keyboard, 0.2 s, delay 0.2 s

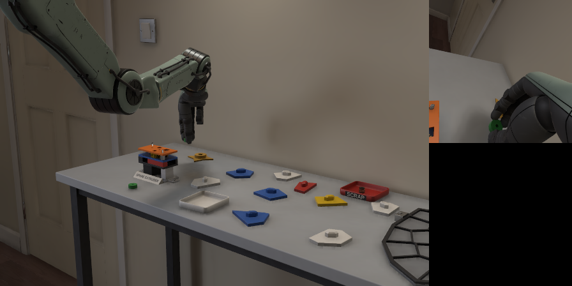R -84 396 1688, 1 100 0, -8 0 100, 16, tips 19 37 149, 31 73 151, 8 72 150, -14 50 69. Camera 499, 0 24 97, 100 1 0

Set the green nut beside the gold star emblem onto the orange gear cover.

> a16 r11 s7 q8 x15
